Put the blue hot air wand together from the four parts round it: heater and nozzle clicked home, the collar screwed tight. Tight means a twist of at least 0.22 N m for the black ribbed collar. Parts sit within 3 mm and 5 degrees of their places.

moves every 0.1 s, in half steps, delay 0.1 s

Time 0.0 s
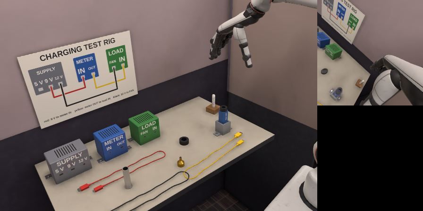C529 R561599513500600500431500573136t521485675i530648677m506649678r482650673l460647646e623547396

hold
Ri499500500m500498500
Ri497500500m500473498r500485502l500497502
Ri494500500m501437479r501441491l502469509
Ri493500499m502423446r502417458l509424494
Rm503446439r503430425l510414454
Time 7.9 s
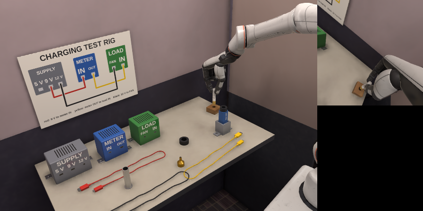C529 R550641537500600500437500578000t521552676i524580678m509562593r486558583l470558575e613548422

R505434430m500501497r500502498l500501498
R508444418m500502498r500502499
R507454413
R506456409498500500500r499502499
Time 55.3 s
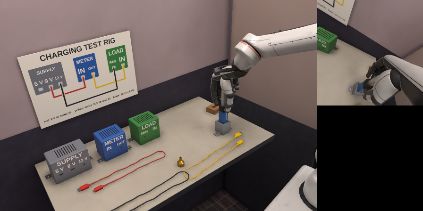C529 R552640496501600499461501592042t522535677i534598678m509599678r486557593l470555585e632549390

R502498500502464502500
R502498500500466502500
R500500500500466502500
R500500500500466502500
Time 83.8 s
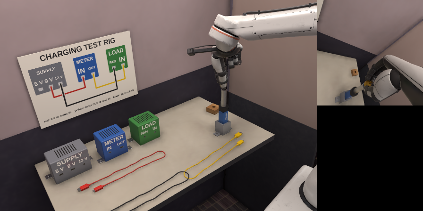C529 R551615494515598513508485599016t522547676i533584677m509584678r486560580l469559572e632548399

hold
hold
hold
Ri499490497m499487494r500501499
hold
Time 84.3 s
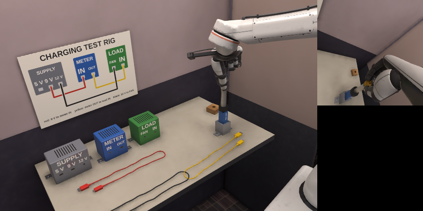C529 R552616495515598515508484598016t522547676i533584677m509584678r486560580l469559572e632548399

hold
R502502500500500498500
R500506498498500498500
R500510498497500497500
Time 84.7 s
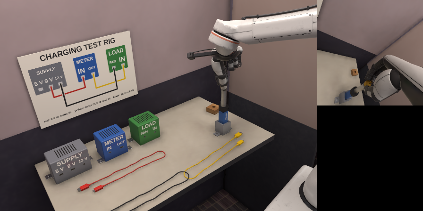C529 R552617495516598515508484598016t522547676i534583678m509584678r486561579l469559572e632548399

R500510500
R502508500
R505504503
R507502506497500503500
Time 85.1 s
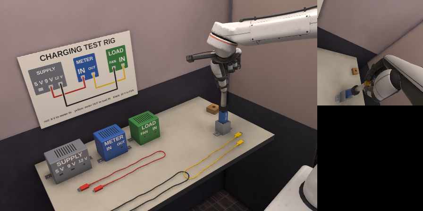C529 R552619494517598513508485599016t522547676i534583678m509584678r486561579l469559572e631548400

R509502506489500512500
R511502507485500519500
R511504507482500525500
R507506504485500521500
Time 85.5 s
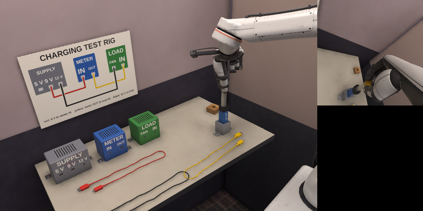C529 R553619495510599507509492599016t522547676i534583678m509584678r486561579l469559572e632548397

R503504503
hold
R502502500500500500500
hold
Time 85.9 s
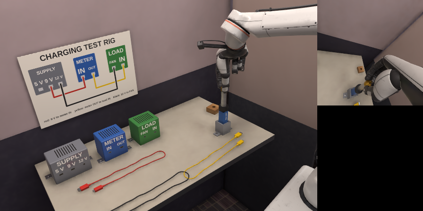C529 R553620496500600500509500600016t522547676i534583678m509584677r486561579l469559572e633549395

hold
R500508498t501526491i497488495m499486493r499501500
R500512498t502533487i496485494m499482491
R500516498t502534487i496484494
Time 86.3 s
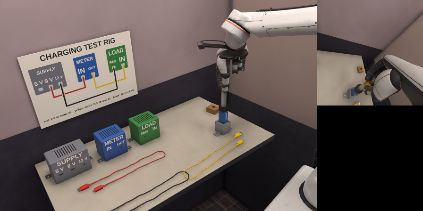C529 R553620496500600500509500600015t522547676i534583677m509584677r486561579l469559572e633549394

R502518498
R502520498
R502522498
hold
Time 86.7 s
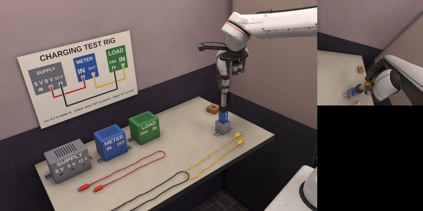C529 R553621495500600500509500600015t522547676i533583677m509583677r485561579l469559572e633549394

R502514498
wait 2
R502510498t501518494i499492497m500491496
R502504498t500499500i500499500m500499500
Ri500501500m500501500
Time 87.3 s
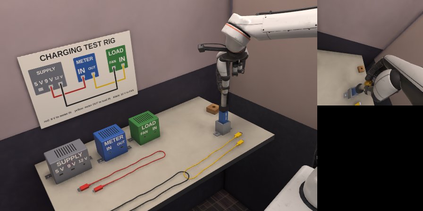C529 R553622495500600500509500600015t522547676i533583677m509583677r485561579l469559572e633549394

R502502500t500499500i499502500m500502500
Rt500499500i500503500m500502500
R500498500t500498500i500503500m500503500
R500482500t500492500i500509500m500510500r500497504l501498504
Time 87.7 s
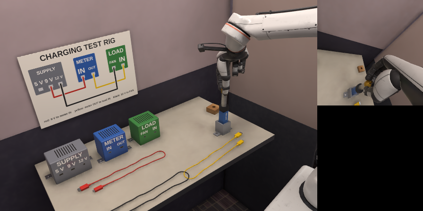C529 R553622495500600500509500600021t522544677i533586678m509586677r485561579l469559572e633549394

R502462498t500487500i500514500m500515500r501496505l500498505
R503440497t500484500i500517501m500518501r500498508l501497505
R506426491r500499505l501499506
R520430476i500506500r500500504
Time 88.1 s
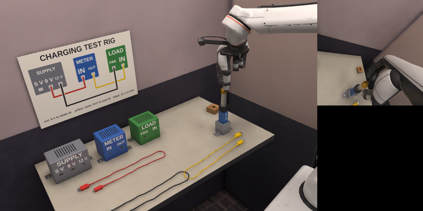C529 R553612495500600500509500600053t522529677i534603678m509604678r486558586l469556578e635549393

R531448462r500500503l500500504
R531466462i500501500r500500503
R523484472r500500503l500500503
R511496486r500500503l501500502
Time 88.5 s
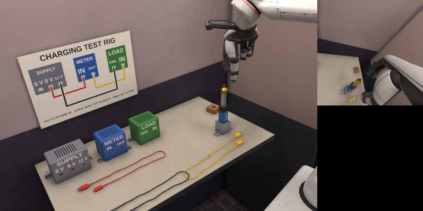C529 R559603488500600501509499600060t522526677i534607678m509607678r486558590l469556582e640551389

hold
R500502500
hold
hold
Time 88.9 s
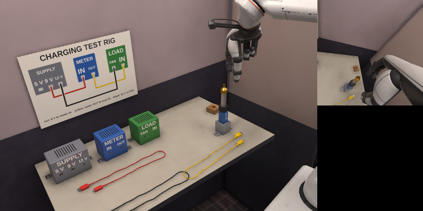C529 R560602486500600500509500600060t522526677i534607678m509607678r486558593l470556584e642552388

hold
hold
hold
R500500500
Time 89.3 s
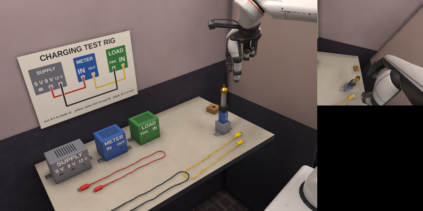C529 R560602486500600500509500600060t522526677i534607678m509607678r486558593l470556584e642552388

hold
hold
hold
hold
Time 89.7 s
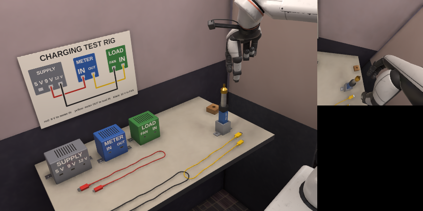C529 R560602486500600500509500600060t522526677i534607678m509607678r486558593l470556584e642552389

done
